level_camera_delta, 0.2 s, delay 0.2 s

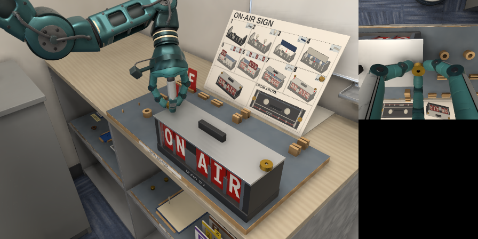R -44 403 659, 0 100 0, -14 0 99, 21, tips 0 -19 151, 17 10 152, -16 9 151. Base. Camera 555, -3 57 82, 100 6 0

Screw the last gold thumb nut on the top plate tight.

R499500500500428500504t500498500i501501500m498501500 B500500500
